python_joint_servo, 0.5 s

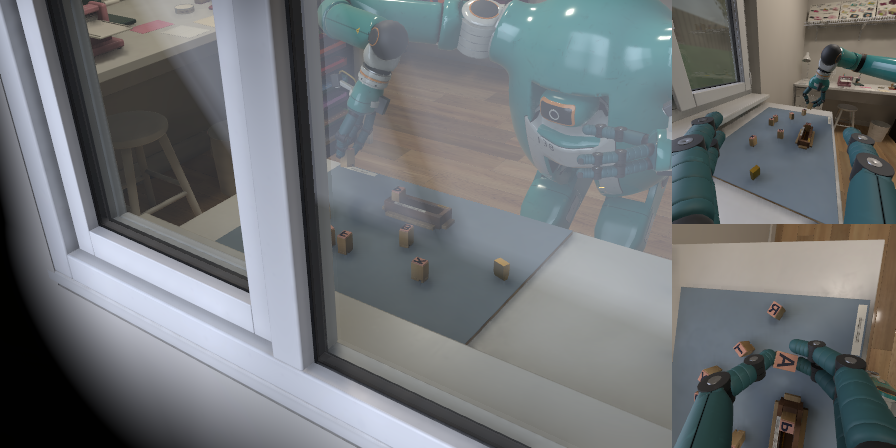R joints 105 85 -60 123 80 -103 -128, 494 -314 875, 23 -30 -92, -97 -18 -18, 16, tips 0 -17 145, 12 14 145, -12 18 146. L joints 38 62 14 122 -57 50 -133, 481 167 989, 33 -94 -7, -95 -32 -2, 126, tips 0 75 145, 12 -74 147, -12 -74 147. Torso joints 330. Camera 1596 551 1521, -67 -55 -50, -61 79 -5
right.servo_j([1.831, 1.487, -1.052, 2.146, 1.402, -1.794, -2.229])
right.gripper.move(0.016)
right.move_thumb(0.000, -0.017, 0.145)
right.move_index(0.012, 0.014, 0.145)
right.move_middle(-0.012, 0.018, 0.146)
left.servo_j([0.660, 1.080, 0.250, 2.121, -1.001, 0.871, -2.320])
left.gripper.move(0.126)
left.move_thumb(0.000, 0.075, 0.145)
left.move_index(0.012, -0.074, 0.147)
left.move_middle(-0.012, -0.074, 0.147)
torso.move(0.330)

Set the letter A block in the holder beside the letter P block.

right.servo_j([1.811, 1.514, -1.001, 2.166, 1.499, -1.649, -1.580])
right.gripper.move(0.001)
right.move_thumb(0.000, -0.013, 0.144)
right.move_index(0.012, 0.013, 0.145)
right.move_middle(-0.012, 0.012, 0.145)
